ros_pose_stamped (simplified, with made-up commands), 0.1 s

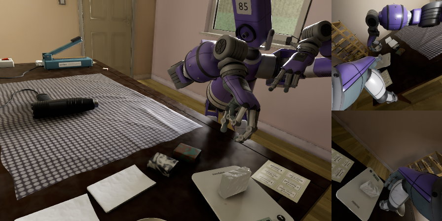R 738 -162 167, 21 -23 -95, 84 54 5, 40, tips 15 19 124, 24 75 125, 6 74 125, -10 40 66. L 470 50 214, 0 0 -100, -77 64 0, 67, tips 19 -7 124, 27 -142 99, 5 -35 72, -9 -33 67. Camera 1246 -301 430, -91 -6 -41, -11 99 9
right_pose: {position: {x: 0.7384, y: -0.1623, z: 0.1668}, orientation: {x: 0.477, y: 0.865, z: -0.053, w: 0.149}}
right_gripper: {position: 0.0404}
right_thumb: {thumb_x: 0.0146, thumb_y: 0.0191, thumb_z: 0.1242}
right_index: {index_x: 0.0240, index_y: 0.0746, index_z: 0.1251}
right_middle: {middle_x: 0.0064, middle_y: 0.0743, middle_z: 0.1250}
right_ring: {ring_x: -0.0099, ring_y: 0.0401, ring_z: 0.0657}
left_pose: {position: {x: 0.4699, y: 0.0497, z: 0.2136}, orientation: {x: 0.423, y: -0.906, z: 0.000, w: 0.000}}
left_gripper: {position: 0.0673}
left_thumb: {thumb_x: 0.0193, thumb_y: -0.0066, thumb_z: 0.1243}
left_index: {index_x: 0.0268, index_y: -0.1423, index_z: 0.0988}
left_middle: {middle_x: 0.0051, middle_y: -0.0354, middle_z: 0.0724}
left_ring: {ring_x: -0.0094, ring_y: -0.0328, ring_z: 0.0673}

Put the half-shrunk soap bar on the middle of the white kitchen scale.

finished: true
